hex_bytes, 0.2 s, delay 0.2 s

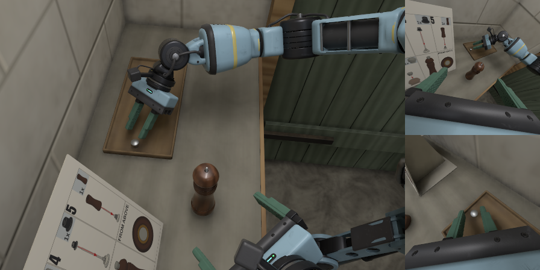R -132 703 532, -43 72 -55, -79 0 62, 34. L 67 486 193, -41 56 72, 74 -25 62, 110. Base. Camera 766, 4 80 59, 100 -5 0

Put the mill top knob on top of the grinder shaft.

7EA800833800800800AFB800800800800800800000800800800
